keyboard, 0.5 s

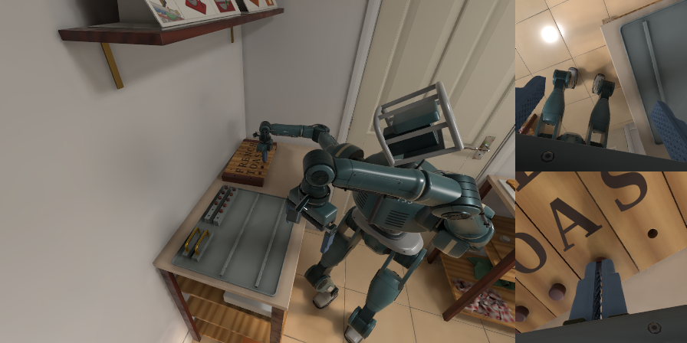R 35 793 1168, 0 100 0, 57 0 82, 4. L 123 495 388, 0 100 0, -61 0 79, 110. Base. Camera 854, -1 60 80, 100 1 0

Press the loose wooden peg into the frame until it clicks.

R> f2 z3
